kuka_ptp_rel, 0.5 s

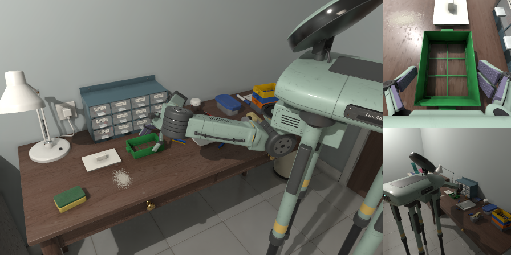R joints -48 104 102 109 113 98 -127, 761 101 29, 26 58 -77, 91 -41 0, 120. Torso joints 573. Base. Camera 22 849 770, 47 -71 -53, -82 -57 3

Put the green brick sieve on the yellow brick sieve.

PTP_REL {A1 0.22, A2 -0.09, A3 0.07, A4 -0.30, A5 -0.14, A6 0.28, A7 -0.36}
GRIP(97.0)
